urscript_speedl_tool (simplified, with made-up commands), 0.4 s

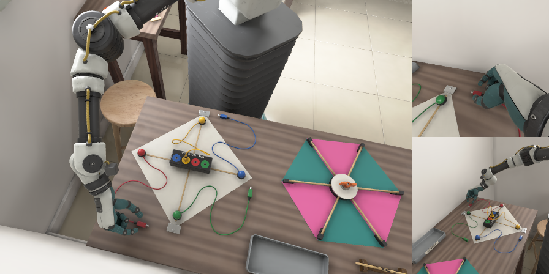R -171 748 108, 66 74 -14, -20 0 -98, 14, tips 15 26 124, 16 68 126, 6 43 74, -10 40 66, -22 39 60. Base. Camera 785, 4 89 46, 100 -4 0

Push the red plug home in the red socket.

speedl(in_tool([-0.017, 0.000, 0.020, -0.02, 0.00, 0.02]), a=5)
rq_move(236)
set_thumb([-0.001, 0.013, -0.004])
set_index([0.000, -0.013, -0.004])
set_middle([0.000, 0.000, 0.000])
set_ring([0.000, 0.001, -0.004])
set_little([0.001, 0.001, -0.002])
set_base([0.000, 0.000, 0.000])
